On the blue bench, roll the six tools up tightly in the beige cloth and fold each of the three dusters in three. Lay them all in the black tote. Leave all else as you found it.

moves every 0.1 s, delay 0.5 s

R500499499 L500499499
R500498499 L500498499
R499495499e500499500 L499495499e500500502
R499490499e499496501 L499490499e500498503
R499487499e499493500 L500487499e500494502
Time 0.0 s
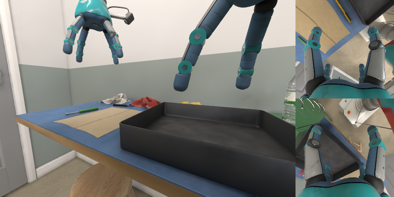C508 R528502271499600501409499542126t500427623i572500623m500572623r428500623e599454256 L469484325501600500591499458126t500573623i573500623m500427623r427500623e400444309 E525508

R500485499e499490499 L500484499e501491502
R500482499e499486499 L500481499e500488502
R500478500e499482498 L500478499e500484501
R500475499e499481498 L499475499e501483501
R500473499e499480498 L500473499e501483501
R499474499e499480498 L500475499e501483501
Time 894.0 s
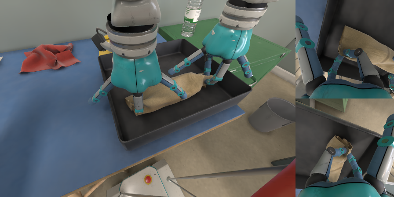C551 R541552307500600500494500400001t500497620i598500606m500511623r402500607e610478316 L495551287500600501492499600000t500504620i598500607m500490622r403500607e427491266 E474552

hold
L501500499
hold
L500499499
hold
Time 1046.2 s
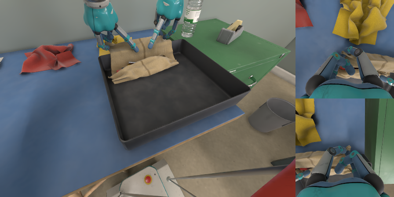C551 R517547364488596527585524454000t500497621i483500579m500510624r401500606e589479326 L467546344488595527521476595009t500513623i483500579m500491621r403500607e434478271 E474552

Lt500500499
Lt500504502
hold
Lm500498500
Lm500498499
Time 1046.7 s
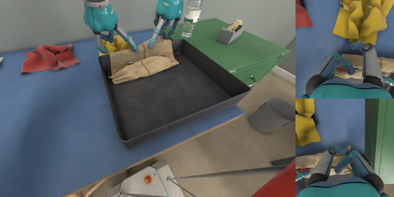C551 R516547364488596527585524454000t500497621i483500579m500510624r401500606e589479326 L467546344488595527521476595037t500524621i483500579m500474623r403500607e434478271 E474552

Lm500498499
hold
hold
Lm500499501
Rt500497501m500502499 Lm500500502
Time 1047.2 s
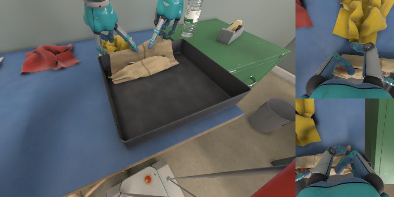C551 R517547364488596527585524454000t500497621i483500579m500510624r401500606e589479326 L467546344488595527521476595043t500528623i483500579m500472623r403500607e434478271 E474552

Rt500484502m500509500 Lm500500503
Rt500484502 Lm500501502
Rt500484501m500509499
Rt500490499m500510499 Lm500502499
Rt500495498m500511500 Lm500502498
Lm500500497
Rt500499499 Lm500499498
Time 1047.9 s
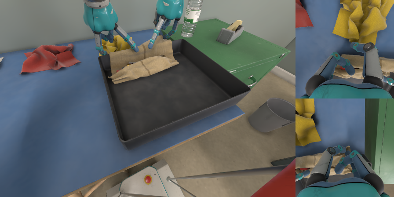C551 R517547364488596527585524454012t500488622i483500579m500513623r401500606e589479326 L467546344488595527521476595043t500528623i483500579m500471624r403500607e434478271 E474552

Rt500496502 Lm500498500
hold
Rt500497502
hold
Lm500499501
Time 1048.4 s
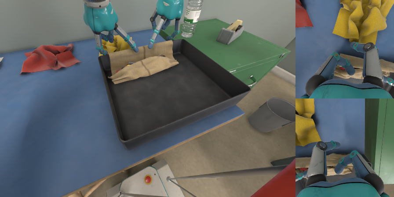C551 R517547364488596527585524454038t500476621i483500579m500527623r401500606e589479326 L467546343488595527521476595041t500528623i483500579m500473622r403500607e434478271 E474552

hold
Lm500499501
hold
hold
R500494500 L500494500
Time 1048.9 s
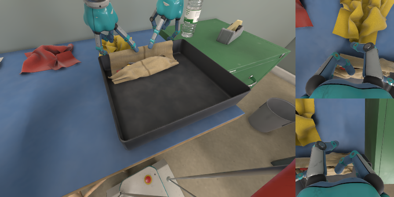C551 R517547364488596527585524454043t500472623i483500579m500528623r401500606e589479326 L467546343488595527521476595043t500528623i483500579m500472623r403500607e434478271 E474552

R500489500 L500489500m500500499
R500484498501499500500 L501484499
R500483496502497500500 L503483497502502502500
R500486495506495500500 L504487496504505504500
R500491494509492499500 L505492495505508506500
